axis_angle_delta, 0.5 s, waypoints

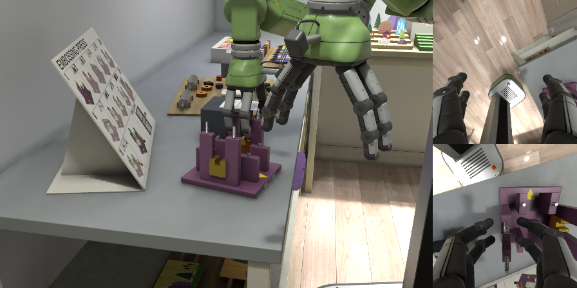R 439 71 888, -2 1 -100, 47 88 0, 40, tips 18 -27 147, 18 29 147, -18 26 147, -18 -26 147. L 384 457 1018, 0 0 -100, 72 -70 0, 126, tips 18 74 147, 18 -74 147, -18 -74 147, -18 74 147. Base. Camera 548 1036 1229, -5 -93 -36, -100 5 0

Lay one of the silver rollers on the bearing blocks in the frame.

right position: 0.8 -2.6 7.5; rotation: -0.03 0.00 1.00 6.6; gripper: 4.5; thumb: 0.0 -0.3 0.0; index: 0.0 0.2 0.0; middle: 0.0 0.4 0.0; ring: 0.0 -0.4 0.0
left position: 0.0 0.0 0.0; rotation: 0.65 -0.76 0.01 0.1
base: 0.0 0.0 0.0
